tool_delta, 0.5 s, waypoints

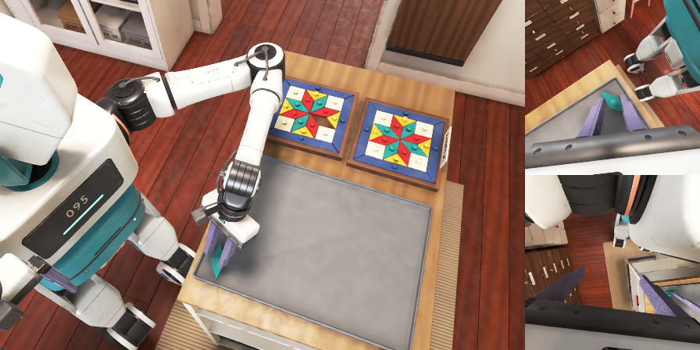R -384 710 122, 0 100 0, 56 0 83, 128. L -102 880 296, -26 93 -26, -71 0 70, 36. Base. Camera 936, 1 86 50, 100 -1 0

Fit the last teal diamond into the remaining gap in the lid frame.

R500500500 L491500523500500500500
